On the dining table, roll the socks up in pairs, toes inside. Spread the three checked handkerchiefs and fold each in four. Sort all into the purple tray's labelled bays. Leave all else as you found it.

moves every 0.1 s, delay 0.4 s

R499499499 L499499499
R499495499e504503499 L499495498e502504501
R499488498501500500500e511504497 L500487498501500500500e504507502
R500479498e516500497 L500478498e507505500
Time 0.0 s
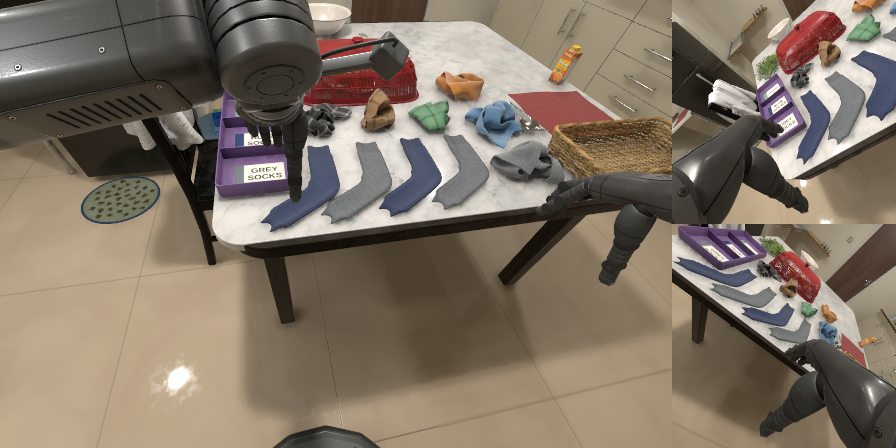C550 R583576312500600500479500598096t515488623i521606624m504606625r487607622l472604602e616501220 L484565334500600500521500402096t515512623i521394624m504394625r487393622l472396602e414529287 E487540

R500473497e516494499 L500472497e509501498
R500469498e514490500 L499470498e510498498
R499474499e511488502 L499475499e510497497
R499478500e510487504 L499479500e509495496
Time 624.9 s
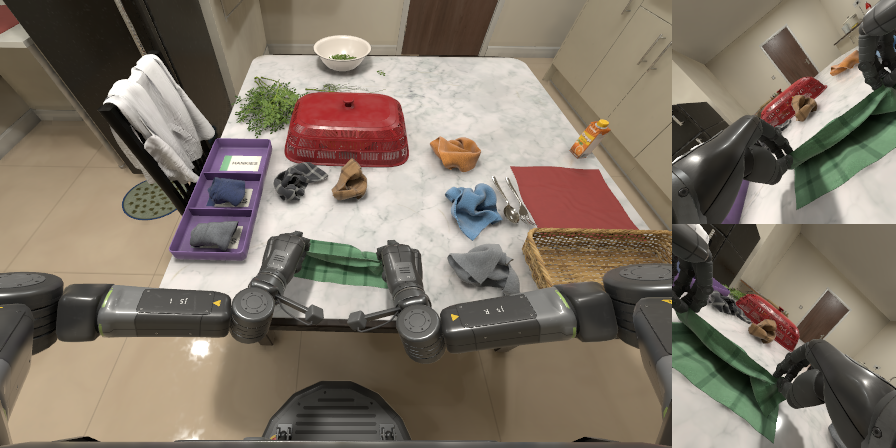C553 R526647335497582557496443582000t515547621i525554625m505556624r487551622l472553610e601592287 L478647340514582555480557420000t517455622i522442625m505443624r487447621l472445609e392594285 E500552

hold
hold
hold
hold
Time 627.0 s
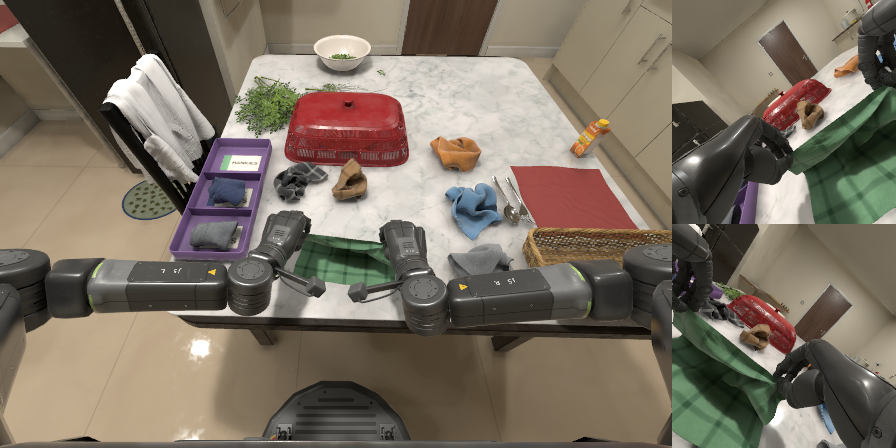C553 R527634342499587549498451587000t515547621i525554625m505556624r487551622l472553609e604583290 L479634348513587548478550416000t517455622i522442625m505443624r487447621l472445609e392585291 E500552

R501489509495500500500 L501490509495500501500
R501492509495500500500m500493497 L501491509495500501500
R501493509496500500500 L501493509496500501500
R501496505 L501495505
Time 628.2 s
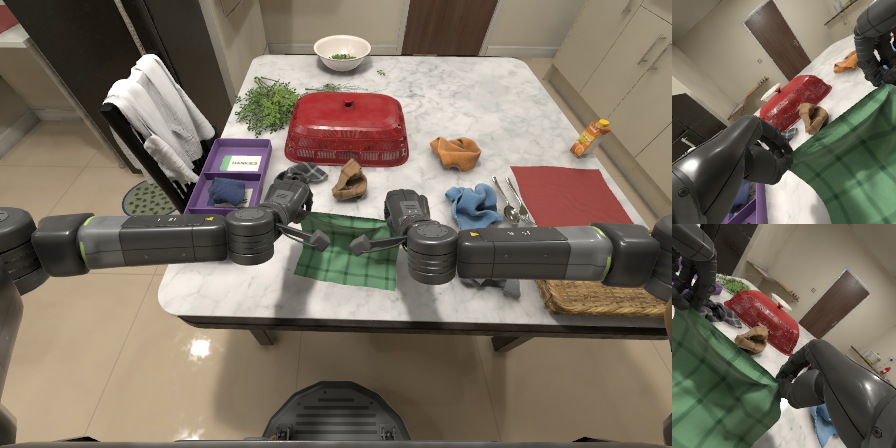C553 R527626349499593537497463593000t511547621i518555625m504556625r487551622l472553610e605574294 L480626355510593536477538410000t517455622i522442625m505443624r487447621l472445609e393575297 E500552

R501504506498500500500 L500504506498499501500
R502505508497500500500 L500505507497500501500
R502506509497500500500 L499506507497500501500
R502506509497500500500 L500507506497500501500
R502507508497500500500e497496504 L500507506497499501500
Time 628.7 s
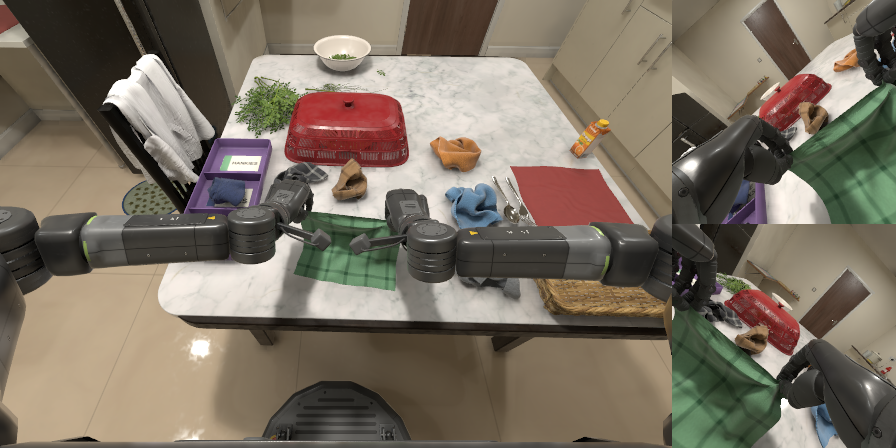C553 R527627351499593536497464593000t511547621i518555625m504556625r487550622l472552609e605574294 L480627356509593535477536410000t517455622i522442625m505443624r487447621l472445609e394575298 E500552

R502507508497500500500 L500507506497499501500
R501507508497500499500 L499507506497500501500
R501507508497500499500 L499507506497500501500
R501508508497500500500 L499508506497500501500
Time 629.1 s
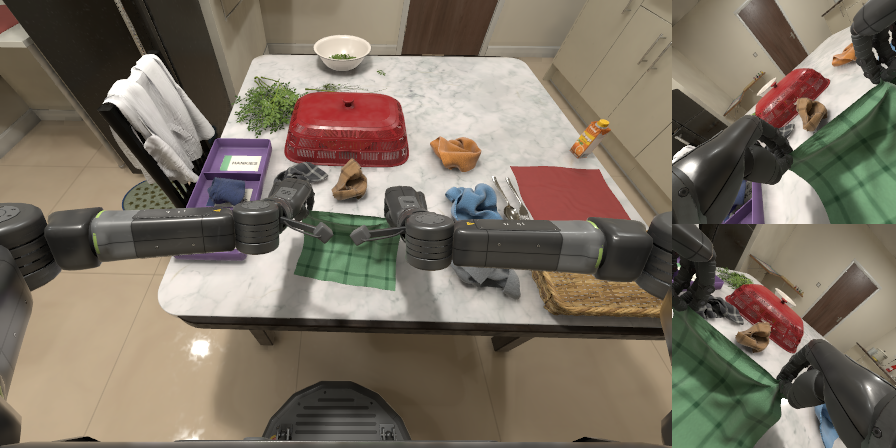C553 R528630354499595532497468595000t511547621i518555625m504556625r487550622l472552609e604574295 L481630359508595531477532408000t517455622i522442625m505443624r487447621l472445609e396575300 E500552

R502509508497500500500 L500508506497500501500
R502508507497501500500 L500508505497500501500e506497505
R502504504 L500505503
R501501501499500500500 L499501501
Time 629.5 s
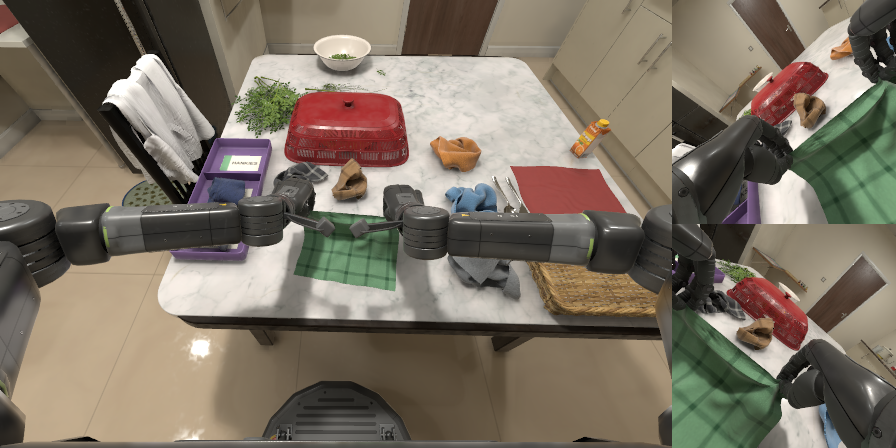C553 R528633357499596528497472596000t511547621i518555625m504557625r487550622l472552609e603573296 L481633361506596527477528407000t517455622i522442625m505443624r487447621l472445609e398575300 E500552

hold
R501499499
hold
R501498497501501499500 L500498497501501500500
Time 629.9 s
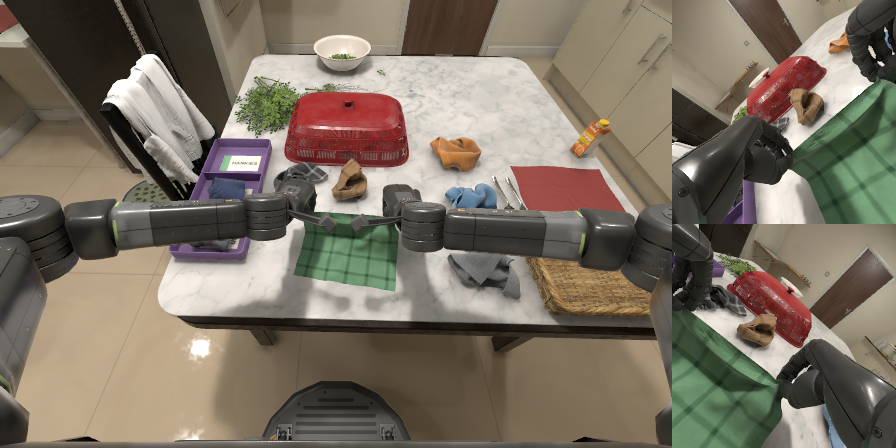C553 R528636359499597524498476597000t511547621i518555625m504557625r487550622l472552609e601574297 L481636363505597524477524406000t517455622i522442625m505443624r487447621l472445609e400575302 E500552

R501497492503503499500 L501497493503503499500
R501497489505504499500 L501497490504504498500
R500497488505505500500 L500497489505504498500
R500499489505504500500 L499499489505503499500
R500501490506502500500 L500501490505502499500
